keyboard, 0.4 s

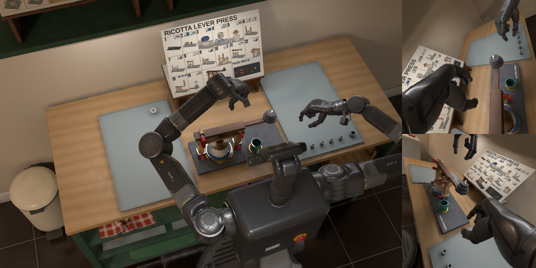R 442 1528 975, -36 93 -12, -82 -25 51, 15, tips 15 26 124, 15 69 125, 7 43 74, -10 41 66, -22 39 60. L 153 1410 987, -1 100 0, -64 -1 -77, 45, tips 15 -17 124, 24 -77 126, 6 -76 126, -10 -41 66, -22 -39 59. Base. Camera 1708, 1 86 51, 100 -1 0

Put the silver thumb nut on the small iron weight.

L> a90 f4 w21 q14
